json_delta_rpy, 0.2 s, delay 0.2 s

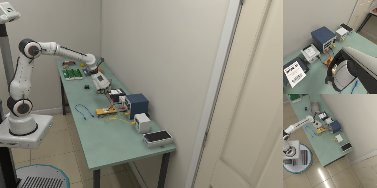R 518 413 167, -2 50 -87, 73 -58 -35, 0, tips 25 55 155, 26 75 157, 10 64 89, -15 61 79, -31 60 72. Base. Camera 762 -1201 962, 3 90 -44, 100 1 9

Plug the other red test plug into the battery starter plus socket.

{"arm": {"position": {"x": 13.6, "y": -0.5, "z": 15.6}, "rotation": {"roll": 0.0, "pitch": 3.2, "yaw": -3.7}}}
